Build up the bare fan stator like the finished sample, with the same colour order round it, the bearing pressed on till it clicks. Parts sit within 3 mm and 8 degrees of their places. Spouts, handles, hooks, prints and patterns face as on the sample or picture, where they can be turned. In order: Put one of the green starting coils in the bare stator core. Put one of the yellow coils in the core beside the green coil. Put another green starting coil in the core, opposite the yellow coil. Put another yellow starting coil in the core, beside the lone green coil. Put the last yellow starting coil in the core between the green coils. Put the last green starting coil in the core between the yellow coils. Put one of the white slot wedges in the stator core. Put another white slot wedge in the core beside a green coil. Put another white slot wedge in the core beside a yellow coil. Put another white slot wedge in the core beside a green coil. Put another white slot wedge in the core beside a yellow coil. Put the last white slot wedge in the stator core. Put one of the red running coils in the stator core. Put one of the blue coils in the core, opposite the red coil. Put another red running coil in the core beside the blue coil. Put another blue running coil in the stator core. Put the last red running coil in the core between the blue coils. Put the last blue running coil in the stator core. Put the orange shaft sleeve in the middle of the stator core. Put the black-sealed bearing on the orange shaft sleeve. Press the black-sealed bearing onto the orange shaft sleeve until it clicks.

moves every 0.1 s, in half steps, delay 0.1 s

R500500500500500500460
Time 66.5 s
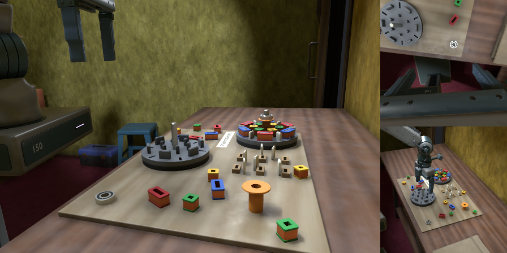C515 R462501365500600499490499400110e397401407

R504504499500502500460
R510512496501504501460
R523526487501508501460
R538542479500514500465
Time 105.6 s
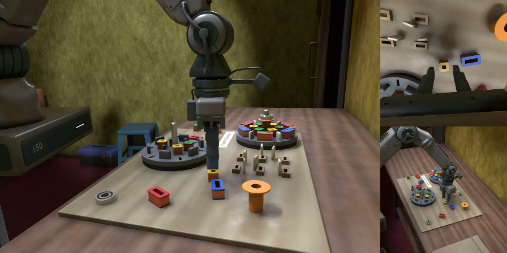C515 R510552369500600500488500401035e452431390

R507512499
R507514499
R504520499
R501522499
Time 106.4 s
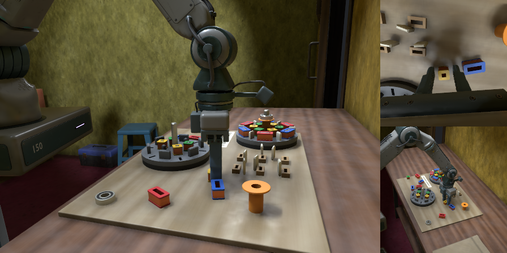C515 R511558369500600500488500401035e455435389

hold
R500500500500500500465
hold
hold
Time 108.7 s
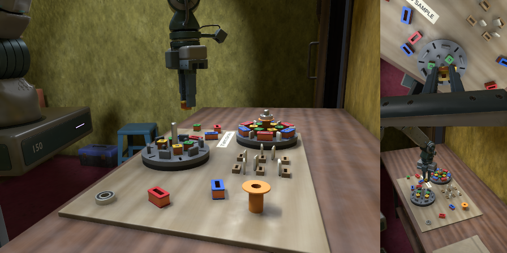C515 R498531406500600499551499414020e434414405

R495552510500472500500
R498554504500478500500
R500548500500486500500
R500538497
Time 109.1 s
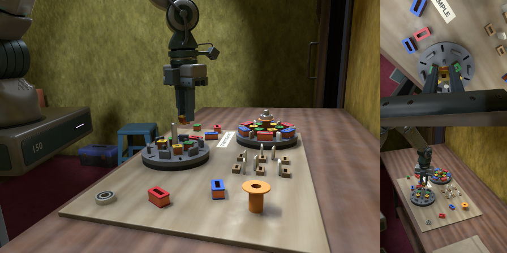C515 R498541409500600500565500424020e440418403

R499526499500498500500
R500518500
R500508500
hold
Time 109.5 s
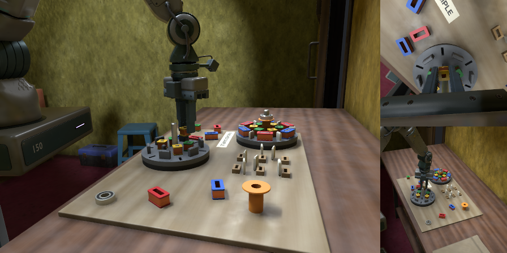C515 R498546408500600500567500426020e443420403

hold
R500502500
R501506501
R501510501
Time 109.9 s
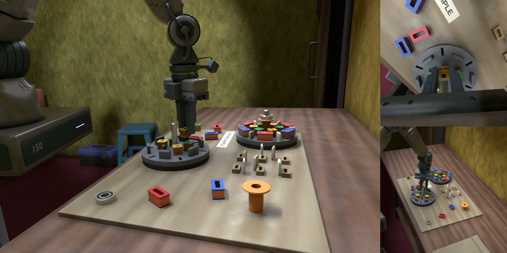C515 R498547408500600500567500426020e443420403

R500512500
R500512500
R500510500
R500506500
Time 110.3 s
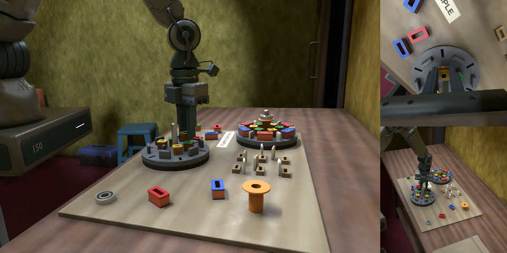C515 R498549408500600500567500426020e445421403

hold
hold
R500504500
R500508500
R500514500
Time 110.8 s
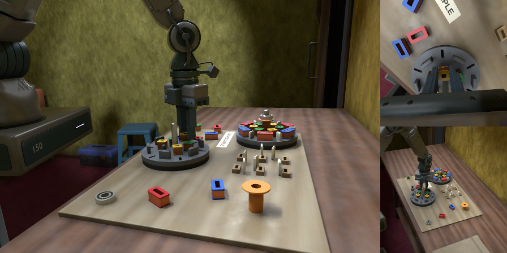C515 R498550408500600500567500426020e445422403

R500518500
R500516500
R500512500
hold
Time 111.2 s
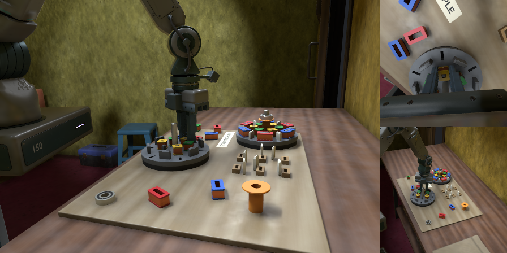C515 R498553408500600500567500426020e447423403

hold
R500500500
hold
hold
hold
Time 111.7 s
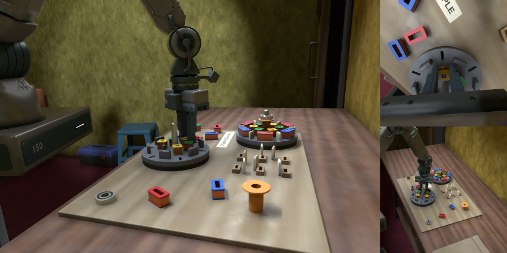C515 R498553408500600500567500426020e447423403

R500500500500500500510
R500500500500500500504
hold
hold
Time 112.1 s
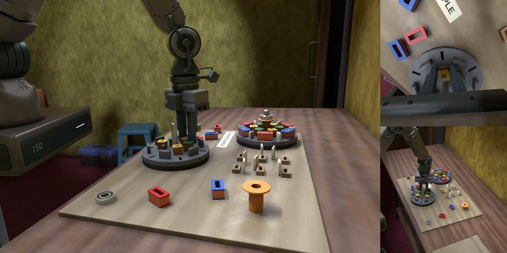C515 R498553408500600500567500426024e447423403

R500498500
R500494500
R500484500
R500470503500498500500
R501458510500496500500
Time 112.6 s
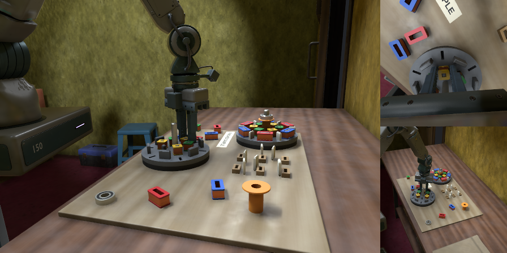C515 R498550408500600500567500426024e445421403

R504456526500492500500
R506464546500488500511
R509480567500484500500
R511492584500482500500
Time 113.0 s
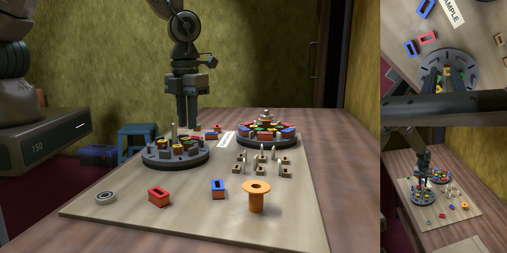C515 R499543415500600500571500430035e442418407

R512498594500482500500
R512504600500482500500
R513510601500482500500
R513520601500482500500
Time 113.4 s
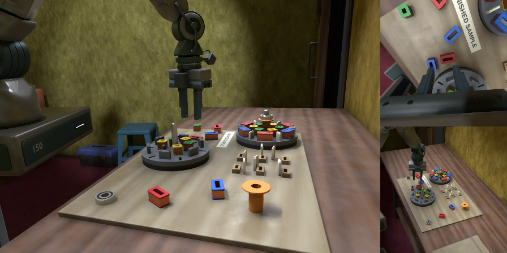C515 R501542434500600500580500440035e446421415

R513528598501482499500
R512532594501482499500
R511530581500482500500
R508526566500484500500
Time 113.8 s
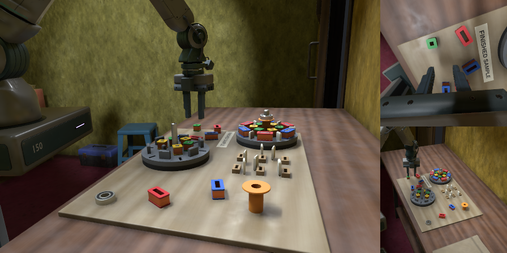C515 R504548454500600500587500451035e452428425

R506518543500488500500
R503510524501492499500
R501504510
hold
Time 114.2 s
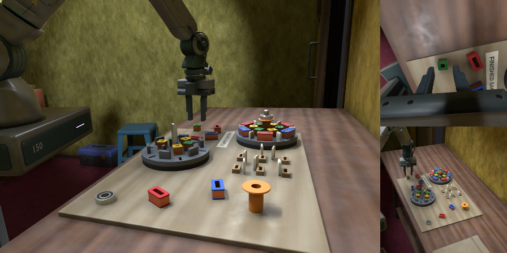C515 R505551462500600500591500458035e454430428

hold
hold
hold
R499502499
R499508496
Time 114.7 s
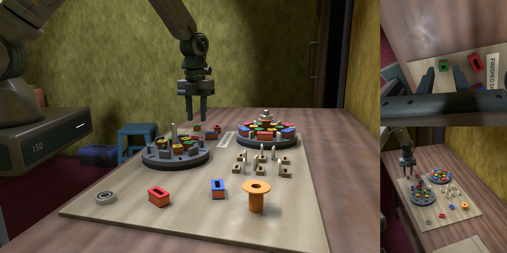C515 R505552462500600500591500458035e454430428

R497512494500502500500
R497516494
R497518497
R499522499
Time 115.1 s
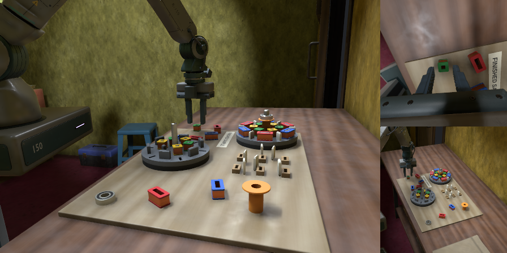C515 R505555461500600500590500457035e456432428

R499520499
R499516499
R500508500
hold
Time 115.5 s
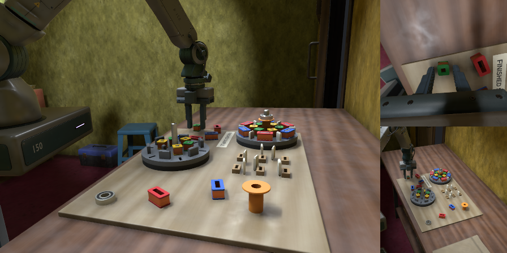C515 R505558461500600500590500457035e457433429

hold
R500500500500500500465
hold
hold
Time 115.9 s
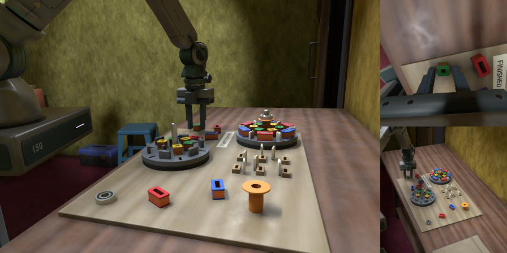C515 R505558461500600500590500457020e457433429

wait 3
R499490499
R497478497
R495458488500502500500
R493442477500506500500
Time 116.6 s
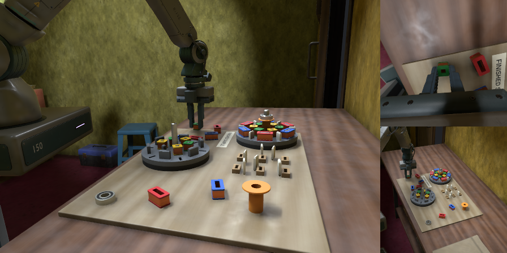C515 R505555461500600500590500457020e455431427

R488430460500508500500
R483424445500512500500
R478422431499512501500
R476422422500512503500
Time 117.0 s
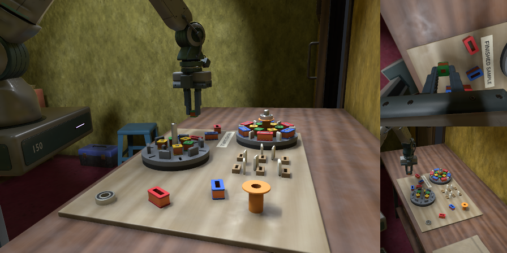C515 R502541452501600500587499451020e444420420

R476426419501512501500
R476434419500514500500
R474450421500514500500
R474468421499512501500
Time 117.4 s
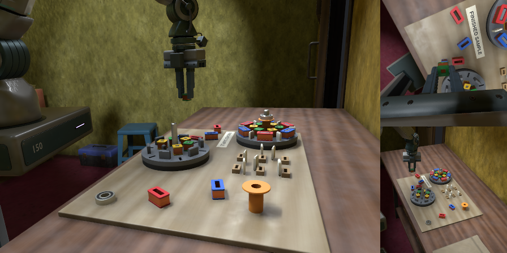C515 R496526436500600500582500443020e431412413

R476486419499512501500
R476496419500512500500
R476500419500512500500
R476502419500512500500
